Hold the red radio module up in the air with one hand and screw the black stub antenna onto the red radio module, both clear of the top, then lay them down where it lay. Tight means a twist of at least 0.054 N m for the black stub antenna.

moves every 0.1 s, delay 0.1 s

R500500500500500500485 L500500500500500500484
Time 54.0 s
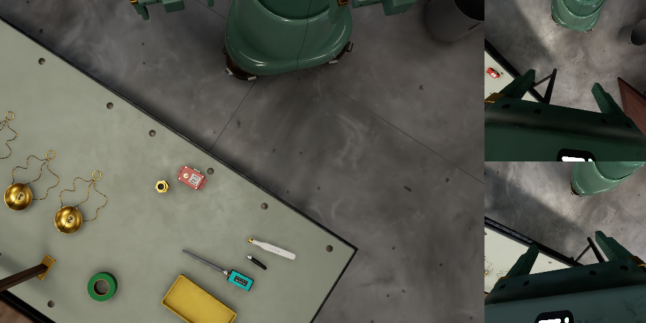C586 R475689334499600500598501521110e415610364 L555664323500600501598500521110e624590336

R502501494499499500500 L502501499500499501500
R505502484498497499471 L504503497499498504484
R509504471497495499500 L506505494498496507500
R512507459496493499486 L509507491497494509484
R514509451495492499500 L511508489497493511500
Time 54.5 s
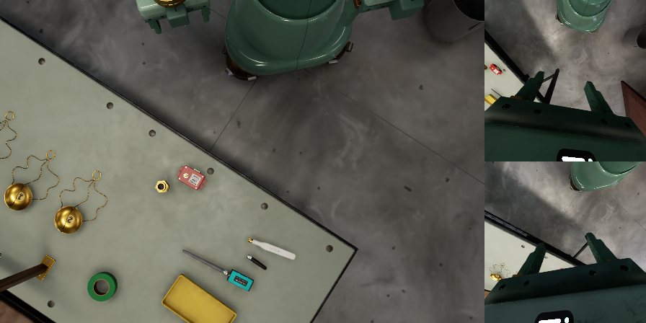C586 R477691326500600497597501526067e416617362 L557665321493600499597507525066e628592337

R514509449494492498485 L511508489497493511484
R514508450494492498500 L511507488496494511500
R514508449494491498485 L511507488496494511485
R515508449494491498500 L511508488495493511500
R515508450494492498495 L511508489495493511494
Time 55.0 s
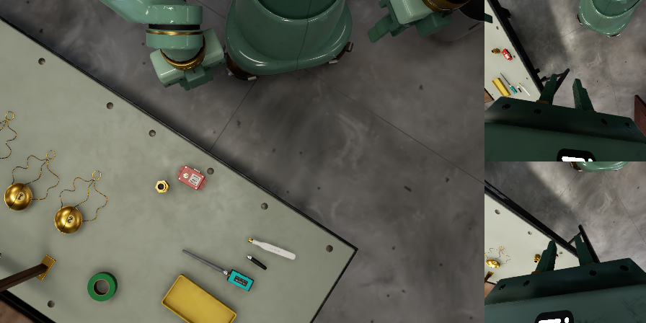C586 R484696299505599489592500540035e426637353 L562669314474596491590527535032e643600341

R515508449494492498500 L511508489495493511500
R515508449494491498500 L512508488495493511500
R514508449494491497500 L512507487494493510500
R514508450494492497500 L512507488494493510500
R514508450494492497500 L511507488494494510500
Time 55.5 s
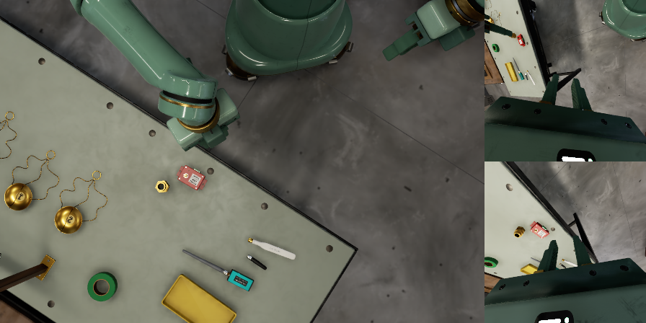C586 R492700272512598482584500554030e442647342 L568674308459588477577547542026e655610349

R515508450494492497500 L512507488494494510500
R513507456495493498500 L511506489494494509500
R509504467495494498500 L508505492496495507500
R505502480 L505503496497497504500
R501501492
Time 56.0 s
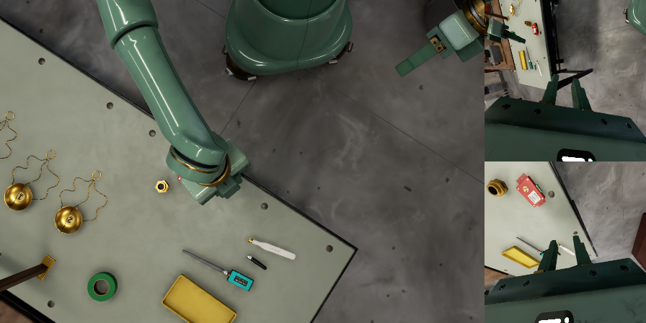C586 R498704250520595477577500564030e459649330 L574677302448578466565562545026e663619357

R500500498499500500500
hold
R500499500
L500499500
R499499500e501504501
R499499500e500506500
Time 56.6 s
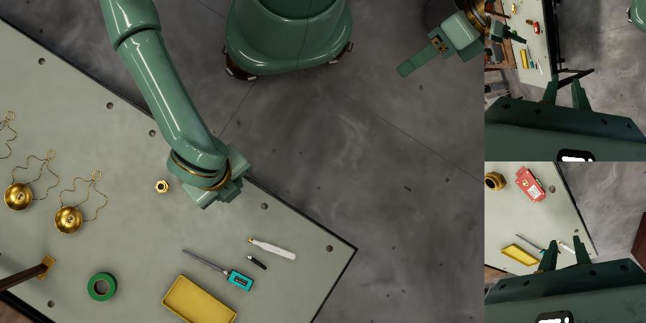C586 R498704249520595476577500564030e460649329 L574677302448578465564563544026e663619358

Re498506499
Re496506499 L500498500e502504499
R500498500e496508498 Le502505499
Re495509498 Le502506498
Re495510497 Le502507498
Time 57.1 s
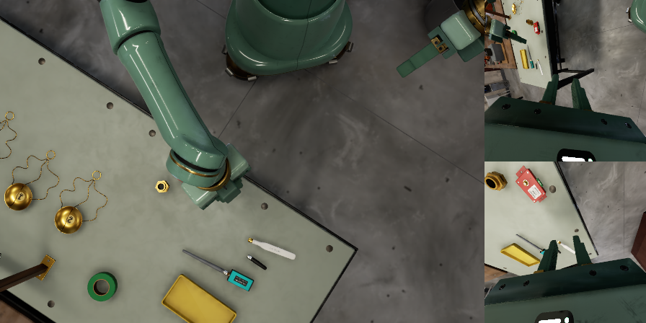C586 R498704249520595476577500564030e459652329 L574677302448578465564563544026e664621358

Re495511497 Le503508497
Re494512496 Le503508497
Re494513496 Le503509496
Re494514495 Le503510496
R500499500e494515494 L499499500e503510496
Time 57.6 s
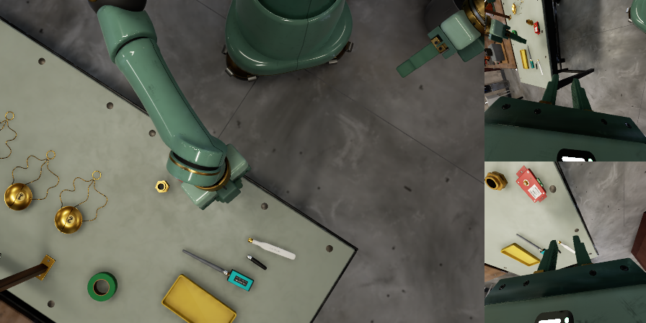C586 R498704249520595476577500564030e456658327 L574677302448578464564563544026e666625356

Re494514494 Le503510495
Re494514494 Le503511496
R500499500e494513494 Le503511496
Re494513493 L500499501e503510496
R500499500e495513493 Le503510495
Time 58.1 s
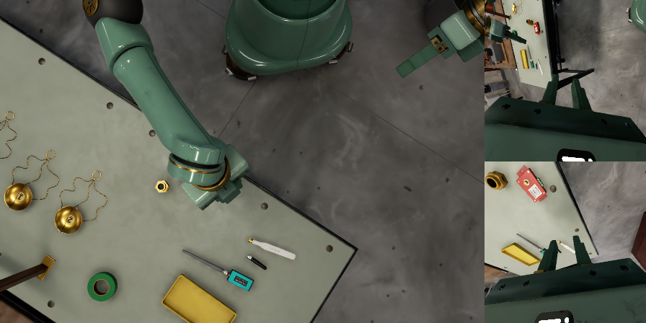C586 R498703249520595476577501564030e453666324 L574677302448578465564563544026e667631354

Re495513493 Le503511495
Re495512493 Le502511495
Re495512493 Le502510495
Re495512492 Le502510494
Re495512492 Le502512494
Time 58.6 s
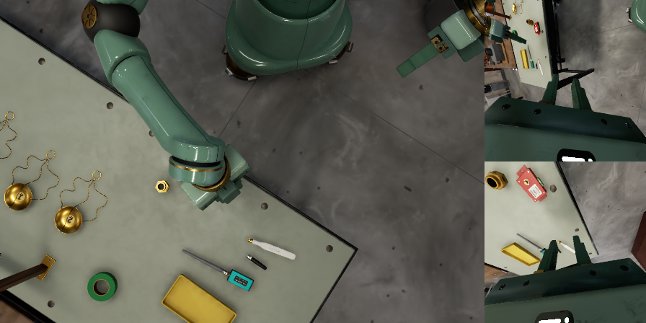C586 R498703249519595476577501564030e450673320 L574677302448578465564563544026e668637351

R500500500e496512492 L499500500e502512494
Re496511492 Le501510494
Re496511492 Le501510494
R500500500e496510491 Le502511494
Re496510491 Le501511494
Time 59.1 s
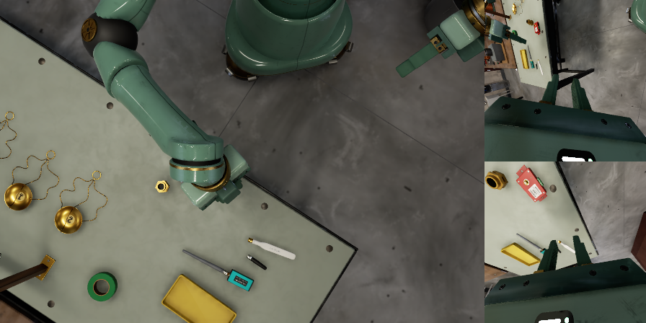C586 R498704249519595476577501564030e448679316 L574677302448578465564563544026e669642348

Re497509492 L500500501e501510494
Re497507494 Le501508496
Re498505496 Le501506497
Re499504497 Le500505497
R500501500e499503497 L499501500e500504498
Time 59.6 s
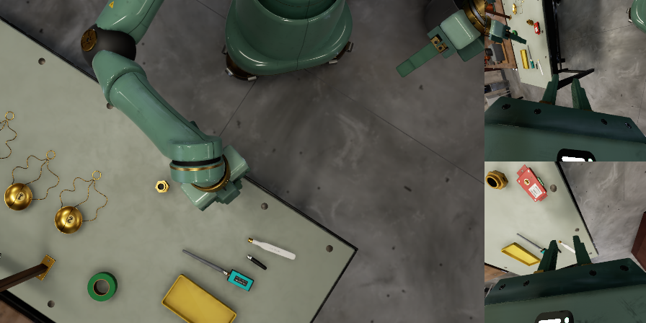C586 R498704249519595476577501564030e446683312 L574677302448578465564563544026e670647345

Re499503498
hold
hold
hold
hold
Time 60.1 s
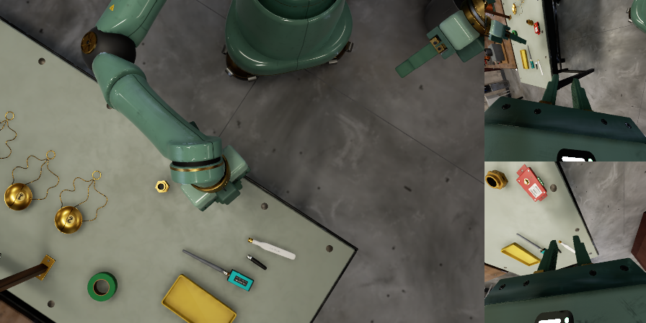C586 R498704249519595476577501564030e446683312 L574677302448578465564563544026e669648344

hold
R500500499
R502502495499499499500 L496502496500501501500
R504504489499497499500 L491504489500503501500
R507508479498495498500 L483508480500505500500
R509510470497494497500 L478510474500507500500
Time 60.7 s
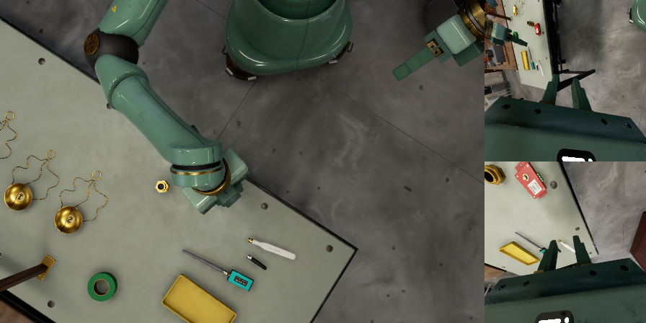C586 R499705247521595476575500566030e448685311 L572678300447578466565563543026e668649343

R512515462496492496500 L473512469499508501500
R513517458495491495500 L472513467499509501500
R514522457495491495500 L472513466499509501500
R513525459495492496500 L471513466499509501500
R511526466495493497500 L472512468499509501500
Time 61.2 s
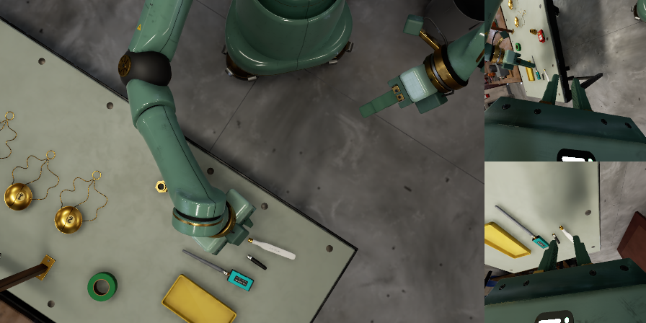C586 R504713227532591474565499576030e463689303 L558684284442577474570564533026e654653330

R509523473496494497500 L475511471499508500500
R505517481497496498500 L481508477499506500500
R503510489497498499500 L487505485499504501500
R502505495 L494502493
R501502498 L498500498
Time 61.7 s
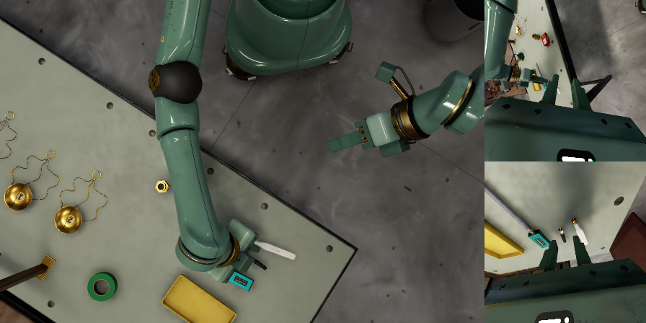C586 R508724214539588474557499582030e476687299 L546689270438577482573564523026e639657322

R500500499
R500500500500500500500
hold
hold
hold
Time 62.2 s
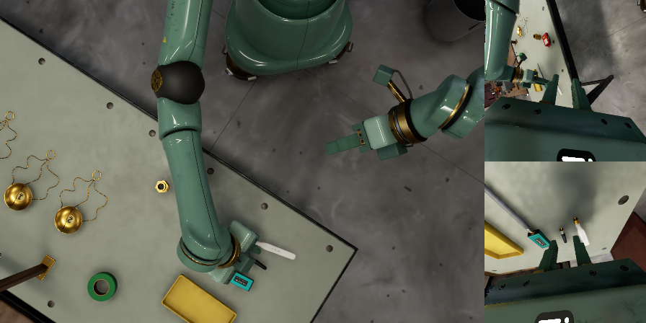C586 R509724213539588473557500582030e476687298 L546689270438576481573565523026e639657322

hold
L500499501
R499499501
hold
L500499501
hold
L500499501
R500500500500500500497
R502503499
R504507497
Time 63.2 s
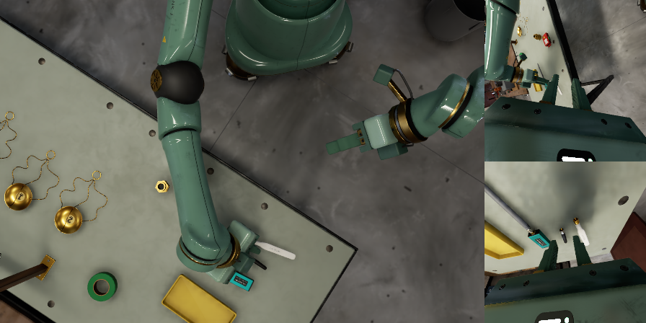C586 R508724213539588473557500582028e476687298 L546689270438576481573565523026e639657322

R505511495500501500500
R505514494
R504513496499501500500
R502510498
R500507500
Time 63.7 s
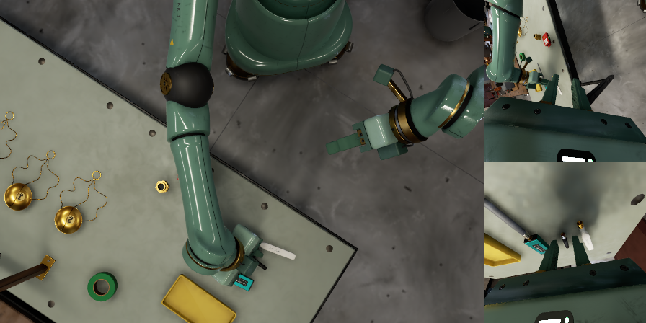C586 R511730211539588473558500581027e481687297 L546689270438576481573565523026e639657322

R500504500
R500505501
hold
R500505501501500501473
hold
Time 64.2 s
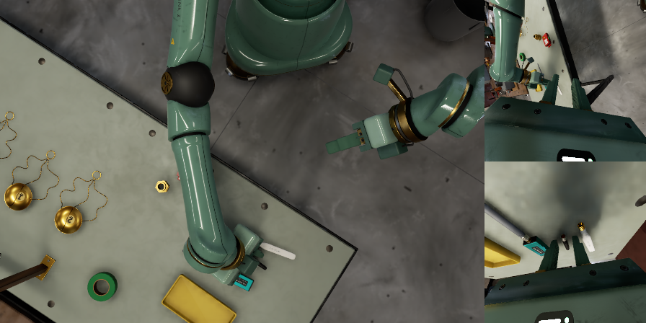C586 R511731210539588472558500581027e481687297 L546689270438576481573565522026e639657322

R500505500
hold
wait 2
R500500500500500500500
R501495501
R503487504499498498500
